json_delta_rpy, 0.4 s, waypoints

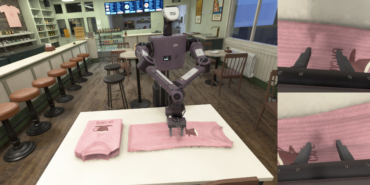R 569 -134 50, -2 0 -100, -24 -97 0, 60. L 445 -103 50, 5 -2 -100, 24 97 0, 61. Base. Camera 1340 -497 752, -90 16 -42, 20 98 -7

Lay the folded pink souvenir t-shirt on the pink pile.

{"right": {"position": {"x": 0.4, "y": -0.3, "z": -27.4}, "rotation": {"roll": -0.1, "pitch": -0.1, "yaw": 0.0}}, "left": {"position": {"x": 0.3, "y": 0.5, "z": -24.7}}}
